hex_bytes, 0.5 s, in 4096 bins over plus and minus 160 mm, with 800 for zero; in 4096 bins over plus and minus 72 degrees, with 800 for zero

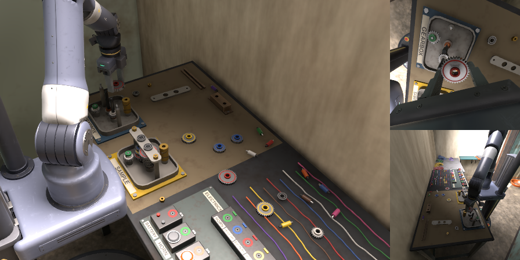R -264 793 1127, 1 100 0, 38 0 92, 55. Base. Camera 939, 1 67 75, 100 -1 0

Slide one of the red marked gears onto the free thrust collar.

9C776A88080A80780F956800800800
